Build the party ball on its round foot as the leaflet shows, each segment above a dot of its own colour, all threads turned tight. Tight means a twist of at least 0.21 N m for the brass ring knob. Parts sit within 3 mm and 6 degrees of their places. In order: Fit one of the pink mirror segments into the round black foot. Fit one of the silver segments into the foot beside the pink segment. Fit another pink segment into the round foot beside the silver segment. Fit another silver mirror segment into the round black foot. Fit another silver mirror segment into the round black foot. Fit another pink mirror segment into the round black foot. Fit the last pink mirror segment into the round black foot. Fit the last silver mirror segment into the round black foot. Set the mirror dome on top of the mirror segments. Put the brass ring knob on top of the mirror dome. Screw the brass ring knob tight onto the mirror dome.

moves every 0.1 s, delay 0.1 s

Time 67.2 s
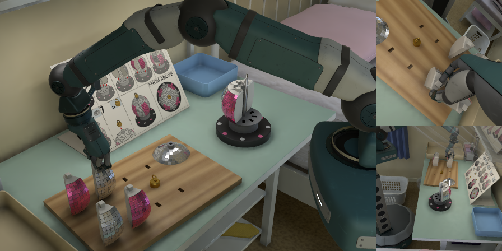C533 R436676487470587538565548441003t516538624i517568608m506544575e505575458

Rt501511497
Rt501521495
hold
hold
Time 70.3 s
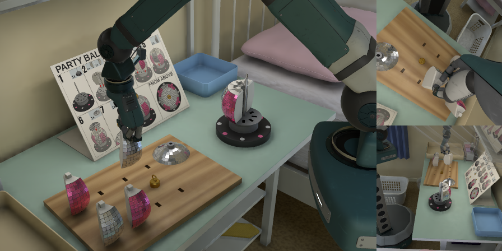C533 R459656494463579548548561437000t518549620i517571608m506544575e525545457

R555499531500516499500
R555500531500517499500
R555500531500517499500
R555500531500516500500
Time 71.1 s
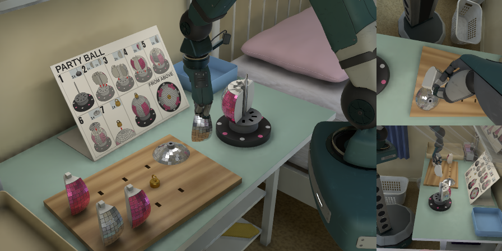C533 R507655521489580559514560421000t518549620i517571608m506544575e548534466

R551502537500515500500
R548504537500514500500
R543505536500513500500
R532504529500510500500
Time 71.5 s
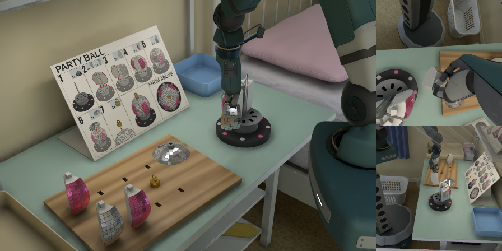C533 R529657536502580560497560420000t518549620i517571608m506544575e556534473

R521503520500507500500
R510502510
R503501504
R500500501
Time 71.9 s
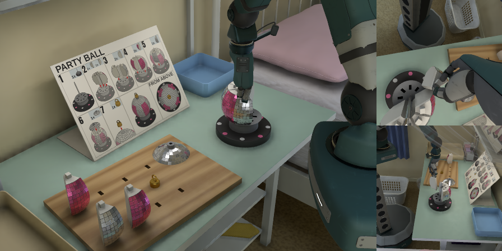C533 R537658543507580560491560421000t518549620i517571608m506544575e560536479

hold
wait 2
R501502509498500499500
R503505519497499498500
R503506523497499499500
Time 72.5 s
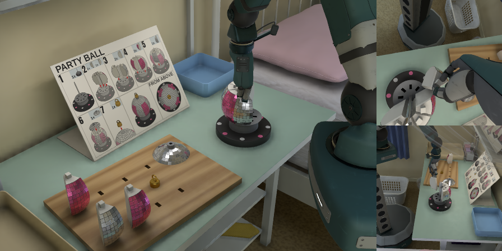C533 R537658544507580559491560420000t518549620i517571608m506544575e560537480

R503506519
R502505511
R501505505
R500506502
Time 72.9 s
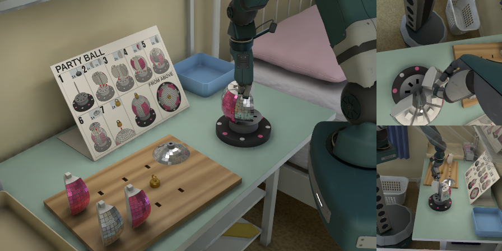C533 R539660552508582557492557418000t518549620i517571608m506544575e559541486

R500505501
R500503500
hold
hold
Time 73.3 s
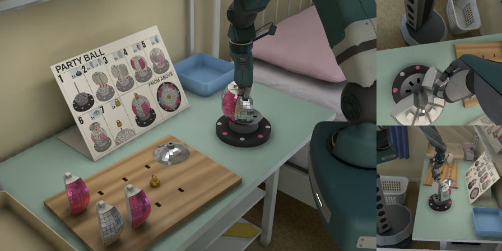C533 R539663553508582557492558419000t518549620i517571608m506544575e559543487

hold
R500502504501500500500
R501504508502500501500
R502505511502500501500
R502503511502500501500
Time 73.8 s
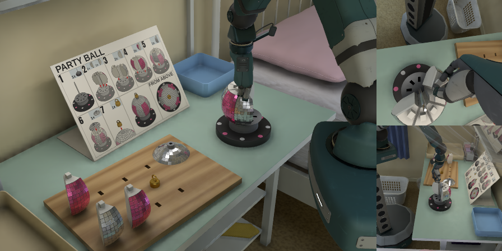C533 R539663554507581558492559419000t518549620i517571608m506544575e559543488

R501501507t500505498
Rt502508496
hold
Rt502509496
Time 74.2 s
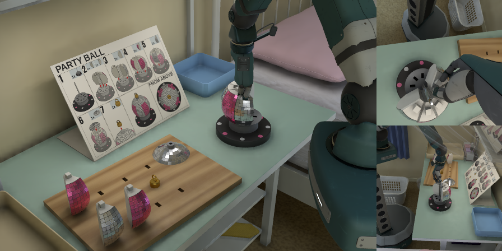C533 R539664557507580559491560420000t518549620i517570608m506544575e559545490

Rt502501500i500500499
Rt501496502i500499500
Rt500491503i500499500
Rt500488504i500500501
Rt505492503
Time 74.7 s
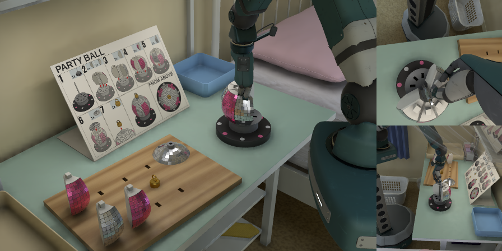C533 R539664557507580559491560420000t518543622i517569607m506544575e559545490

Rt505499500
Rt506504498
Rt503506498i500501500
Rt500504499
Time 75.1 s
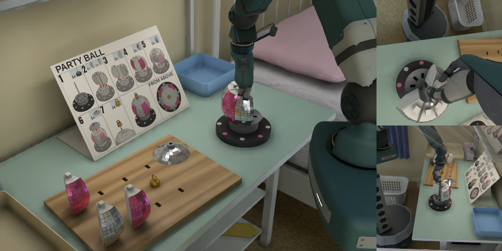C533 R539664557507580559491560420001t524541623i517569607m506544575e559545490

hold
Rt498501500
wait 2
Rt493500500
Rt493499501
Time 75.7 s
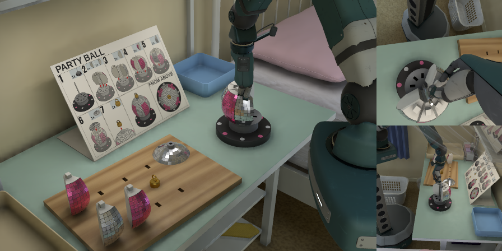C533 R539664557507580559491560420000t522544622i517569607m506544575e559545490

hold
hold
Rt500499500
Rt500499500
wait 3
R500489500t501485499i500499500
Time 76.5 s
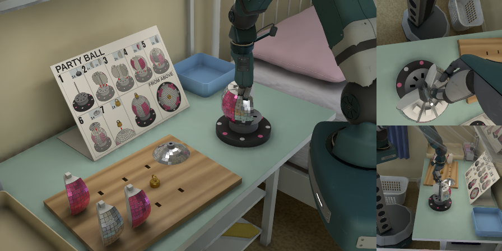C533 R539664557507580559491560420000t516542623i517569607m506544575e559545490

R500478500t501479492
R499472499t500476484
R496473496500498500500
R486482485499495500500t499493490
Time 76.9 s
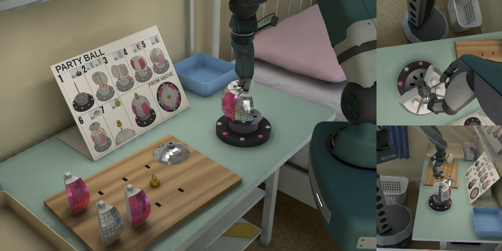C533 R539655557506580560492560421018t517523613i517569607m506544575e560541486

R476492471499492499500t500504496
R466500459498489499500t500505499
R461505452498487499500t500504500
R459507450498486498500t500501500i500498500m500500499
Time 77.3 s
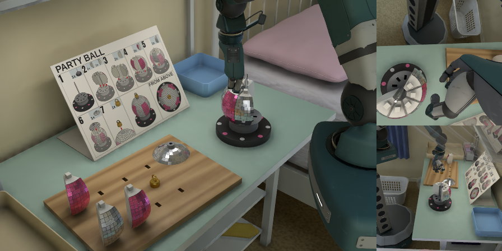C533 R527653543499581558503558419018t517523606i517569607m506544575e558536478

R459508449497486498500t501505498i501494498m500500497
R459508450498486498500t500502499i500498500m500500499
R459508450498486498500t501501500i500502501m500500501
R460507450498486498500t500499501
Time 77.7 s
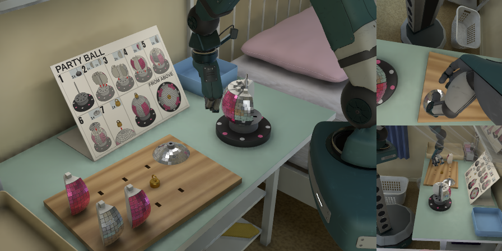C533 R509656521490583555521556420013t517526605i518565607m506543573e549535470

R460507450498486498500
R460508450498486497500
R459508451499486497500
R459508452499486498500
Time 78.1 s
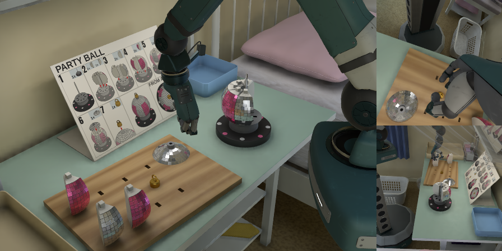C533 R491659499483585550539552424016t517525606i517569608m506544574e540536462

R460508451499486498500
R460508451499486498500
R459508452499486498500
R461511454499487498500
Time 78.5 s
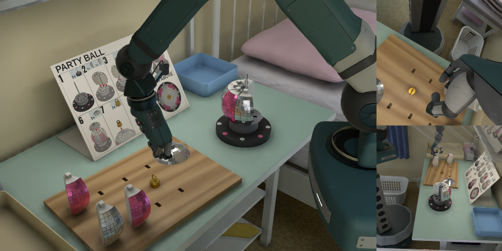C533 R474662477476586545555550433016t517525606i517569608m506544574e529540453

R465514459499488498500
R476518473500491499500
R488519488
R496513498
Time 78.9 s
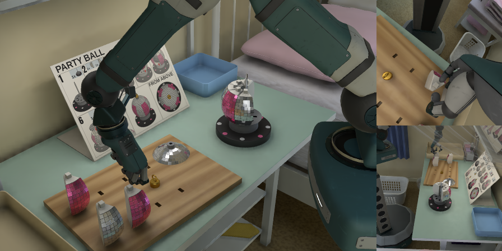C533 R461669462472587540566548442016t517525606i517569608m506544574e519548445

R499504501500499500500
hold
R501500500
Rt502504504
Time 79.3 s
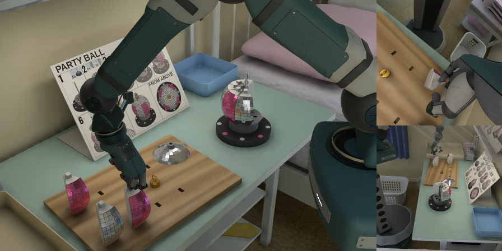C533 R460671462472587540566548442016t517525606i517569608m506544574e517551445

Rt501513504
Rt501513503
Rt501515501
Rt501514500
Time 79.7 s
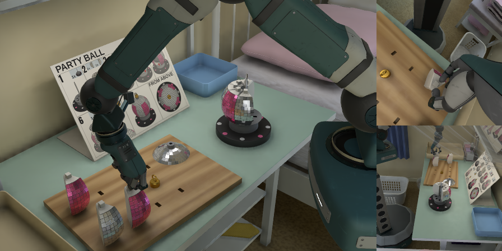C533 R461671462472587540566548442005t518536610i517569608m506544574e517551445

Rt500511501
Rt499506502
Rt499501504
Rt499499504
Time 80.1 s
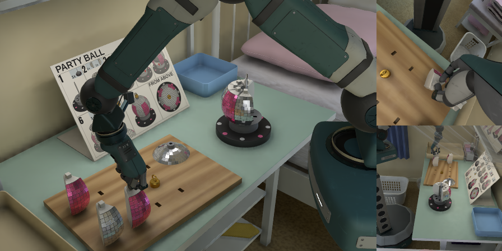C533 R461671462472587540566548442000t518547615i517569608m506544574e517551445

Rt499498504
Rt499498504
Rt499498504
Rt500498503
Rt500498503
R500502500t500497502
R500505500t499497502
R500506500
R500506500
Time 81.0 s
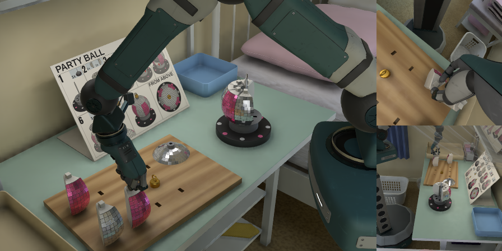C533 R461672462472587540566548442000t517542621i517569608m506544574e516551445

R500506500t500498501
R500506500
R500506500t500499501
R500506500
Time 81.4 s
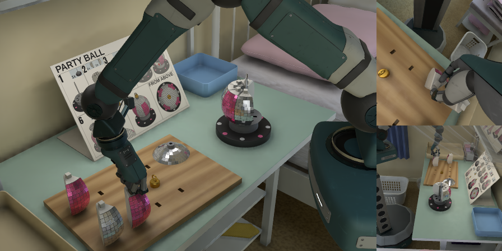C533 R460674462472587540566548442001t516540622i517569608m506544574e515553445

Rt500499501
Rt500499501
hold
Rt499499501
Rt501485501
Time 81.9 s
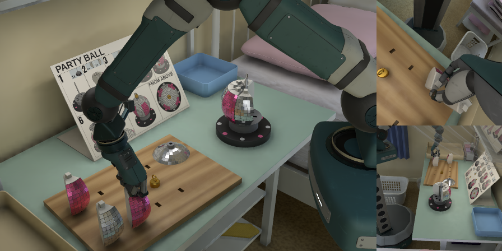C533 R460676462472587540566548442002t516539624i517569608m506544574e514553445

Rt499489501
Rt501510498
Rt502522495
Rt502520495
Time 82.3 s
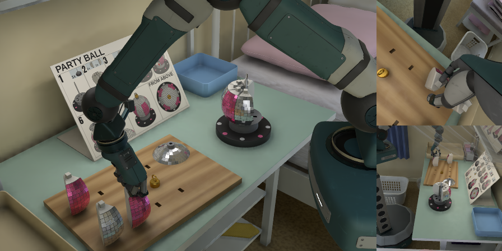C533 R460676462472587540566548442010t516531625i517569608m506544574e514553445

Rt501510497
Rt501507497
hold
Rt501505497
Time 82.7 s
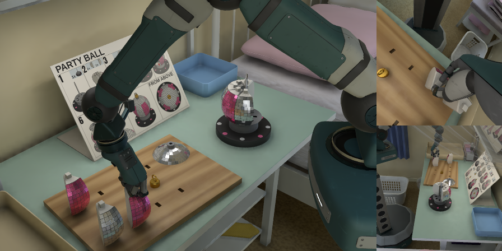C533 R460676462472587540566548442000t517548621i517570608m506544574e515553445

Rt501504498
Rt501503498
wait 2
R500498500
R500496500
R502496498501500502500
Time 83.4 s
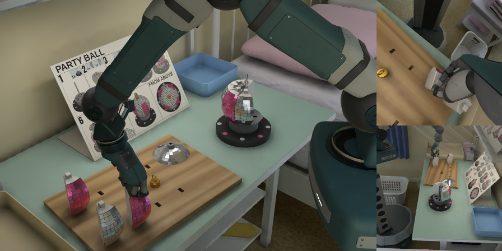C533 R460676462472587540566548442000t518548620i517570608m506544574e515553445

R504497496501500505500
R505497495501500506500
R505497496501500506500
R505498496501500506500
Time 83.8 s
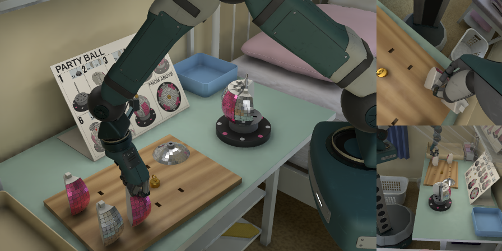C533 R462674460467585541563552443000t518548620i517570608m506544574e517550444

R505498495501500506500
R505497495501500506500
R505495496501500505500
R503490498500500503500
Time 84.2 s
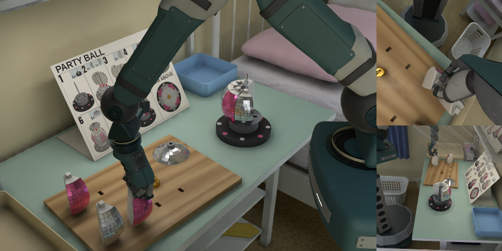C533 R463673458460581542558558443000t518548620i517570608m506544574e521546442

R502484500
R503477503500502500500
R509473508500505500500
R520472517500512500500
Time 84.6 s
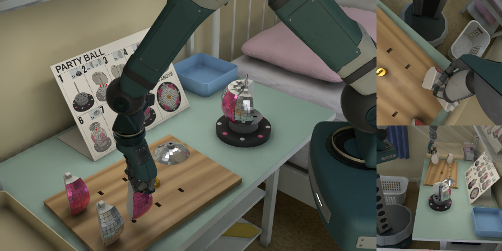C533 R465667458458580543556560443000t518548620i517570608m506544574e526541442

R530475526500520500500
R538483533500531500500
R541491536500541500500
R542496536500546499500
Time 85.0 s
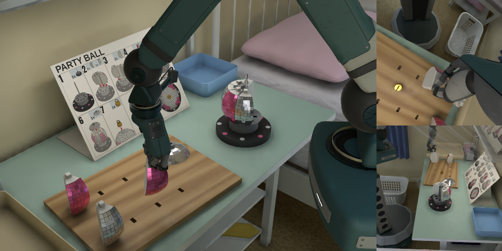C533 R477656469471580553537560430000t518548620i517570608m506544574e537533445

R542498536500548499500
R542500536500548500500
R542500535500548500500
R542500534500548500500
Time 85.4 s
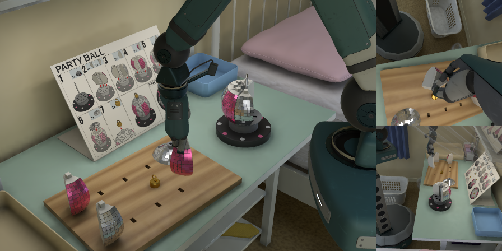C533 R497656484512580559484560422000t518548620i517570608m506544574e545530452

R542499535500548500500
R541499535500547500500
R542499534500547499500
R542500533500547500500
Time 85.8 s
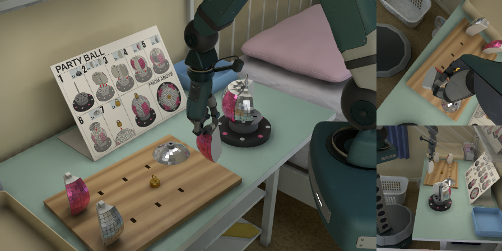C533 R516655498547580537437560451000t518548620i517570608m506544574e552529459

R541500534500548500500
R541500534500548500500
R541499534500547500500
R541499534500547500500
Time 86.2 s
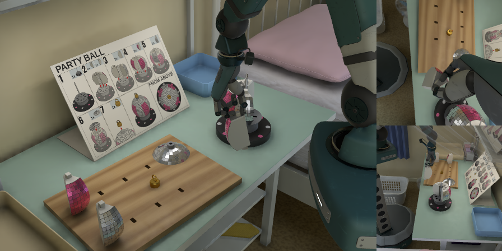C533 R535655511560580497420560504000t518548620i517570608m506544574e559530467

R541500533500547500500
R541500533500548500500
R540499534501548500500
R538500535501547500500
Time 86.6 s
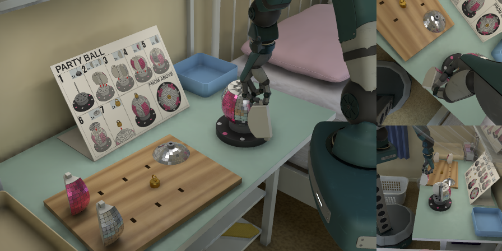C533 R552655523544579458442561555000t518548620i517570608m506544574e568532475

R535500537501547500500
R526501542500548500500
R515502547500549500500
R501503551501547500500
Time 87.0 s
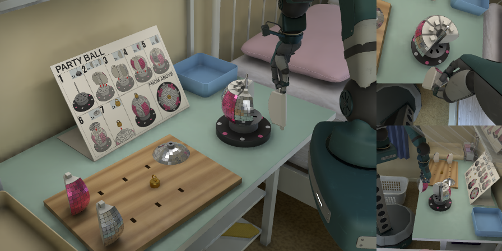C533 R565655538506579440492561579000t518548620i517570608m506544574e575536483

R491504554501545500500
R485504553501542500500
R483504550501539500500
R486503539501530500500
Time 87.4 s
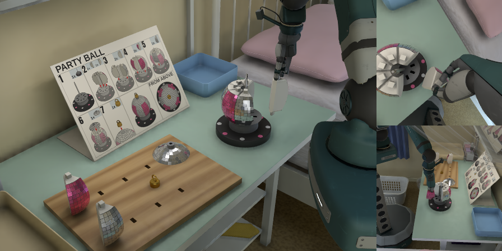C533 R562657561467580449544561567000t518548620i517570608m506544574e576545495

R490502527501520500500
R494501514501510500500
hold
hold
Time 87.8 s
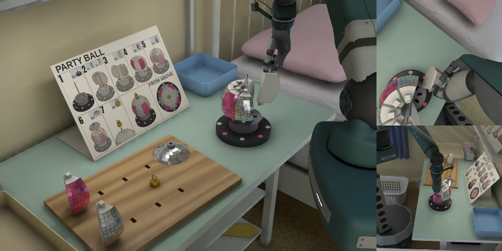C533 R557658574453580462563560549000t518548620i517570608m506544574e574552501

hold
R493502494502499500500
R487505489504499500500
R485505487503499500500
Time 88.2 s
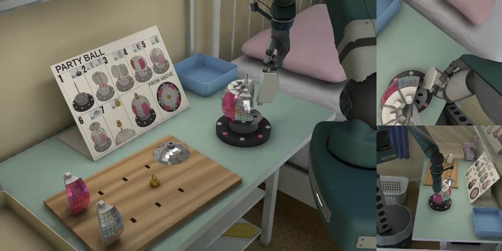C533 R556658573453580463562560550000t518548620i517570608m506544574e574552500

R486505489
R491505494501500500500
R496506497
R499505499
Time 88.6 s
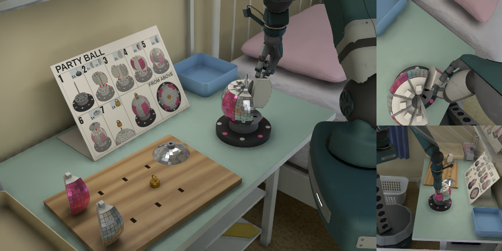C533 R550661569453581465562559552000t518548620i517570608m506544574e571549498

R499505499
R500503500
R500501500
hold
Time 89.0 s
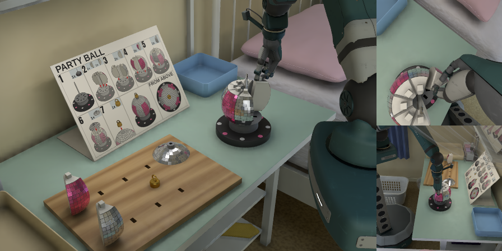C533 R550663568453581466562558553000t518548620i517570608m506544574e571550498

hold
R497502498499500500500
R494503496498500500500
R493503495498500500500
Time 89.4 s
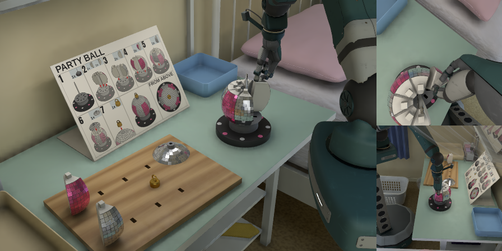C533 R549663568453581465562559552000t518548620i517570608m506544574e571550499

R494503495498500500500
R494502495498500500500
R493501496
R495501497499500500500t502507497
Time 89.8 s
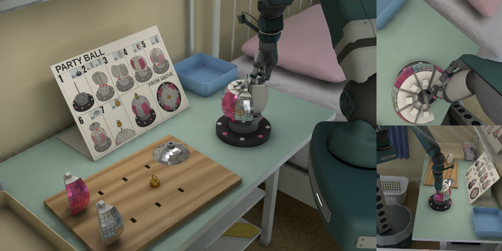C533 R547664566453580463562560551000t518548620i517570608m506544574e569551499

Rt502508496
Rt502509496
hold
Rt502501500i500499500
R500501500t501496502i500499500
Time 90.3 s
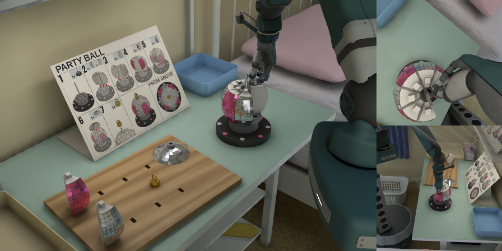C533 R546664565453580462562560550000t518549620i517571608m506544574e569551499

Rt501491503
Rt500488504
Rt504491502i500501500
Rt504499500
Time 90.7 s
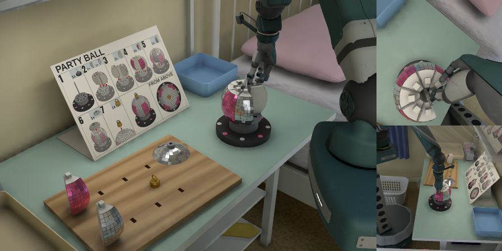C533 R546664565453580462562560550002t519539624i517569608m506544574e569551499

Rt504504499
Rt502505498
Rt501503499
Rt500501500
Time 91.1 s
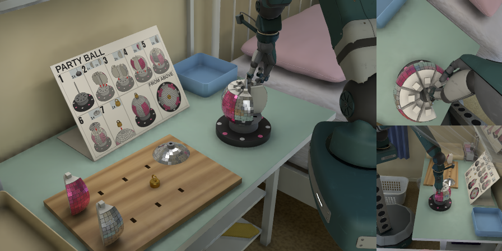C533 R546664565453580462562560550000t524542622i517570607m506544574e569551499

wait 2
R500490500t496483498i500499500
R500478500t494477489
R500467499500499500500t493477484
R497463498500497500500t495485487
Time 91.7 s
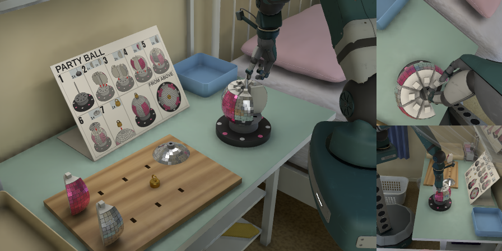C533 R546660566453580462562560550008t521534620i517569607m506544574e569549497

R490468493500489500500t498497492
R482479486499480500500t500504497
R472491478498468500500
R464499473498459500500t500501500i500499500
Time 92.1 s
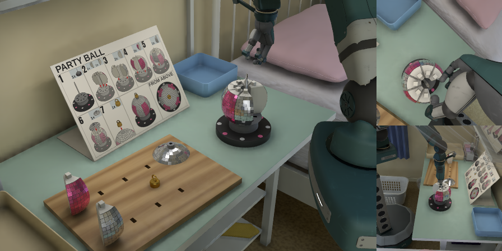C533 R542647562460580455554560559020t517521606i517569607m506544574e568543491

R460504470498455500500t500504499i501494498m500500498
R460505469498454500500t500502500i500498500m500500499
R460505469498454500500t501506498i501495498m500500498
R459504469498454500500t500500501i499503501m500500501
